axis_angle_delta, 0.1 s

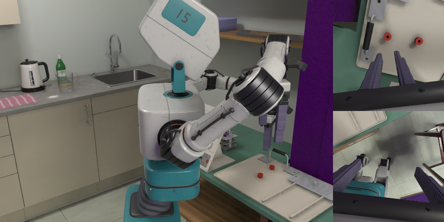R 342 -147 406, 0 0 -100, 0 -100 0, 128. L 513 315 117, -2 -2 -100, -55 -84 3, 28. Base. Camera -27 -1095 821, 5 94 -34, 100 -6 -2

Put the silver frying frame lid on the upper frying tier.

right position: 0.0 0.0 0.0; rotation: 0.84 0.54 0.02 0.1
left position: 1.9 -3.4 -1.9; rotation: 0.13 -0.17 -0.98 6.9
base: 0.0 0.0 0.0
